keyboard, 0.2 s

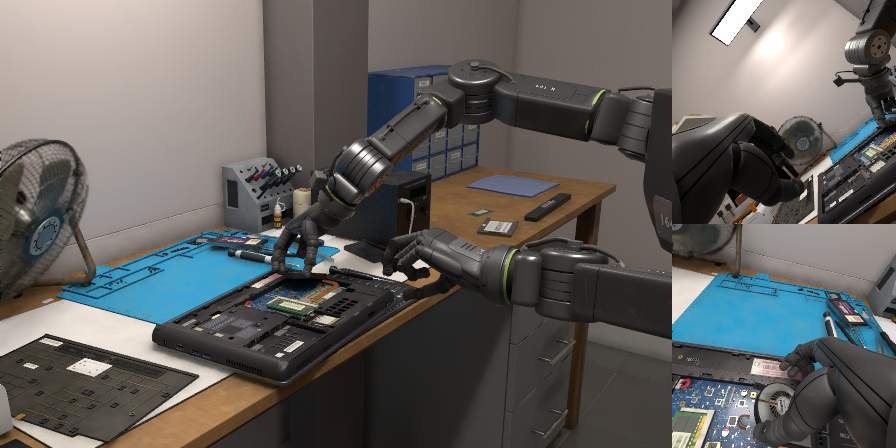R -70 399 1109, -24 88 -41, -65 16 74, 61, tips 13 2 104, 20 76 105, 5 76 105, -8 34 55, -18 33 51. L 79 304 804, -65 64 41, 54 77 -34, 23, tips 13 -22 105, 20 -57 106, 5 -57 105, -8 -34 55, -18 -33 50. Camera 450, 0 28 96, 100 0 0

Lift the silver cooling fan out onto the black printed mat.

R> a1 r1 i1 q1 l4 x15 thumb -1 -1 0
